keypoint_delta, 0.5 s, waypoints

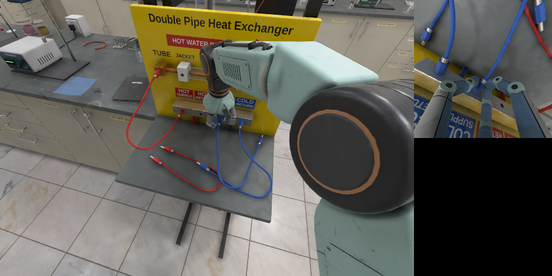R 40 449 473, 5 98 19, -98 1 17, 9, tips 0 -16 147, 9 7 143, -1 10 142. Base. Head 14 49. Camera 1459, 0 75 66, 100 0 0

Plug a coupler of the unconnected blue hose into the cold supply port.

R503500521528500496470501505t500538472i465478463m527475466 B500500500
